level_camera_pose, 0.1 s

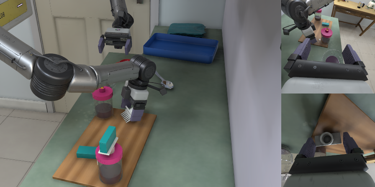R -40 653 937, -24 97 -10, 40 0 -92, 80. L -109 492 1131, -17 26 -95, -98 0 18, 94. Base. Camera 690, 0 53 85, 100 1 0
R490663484476597490540500408080 L473623533483526405402500518094 B500500500

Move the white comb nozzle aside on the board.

R490665484
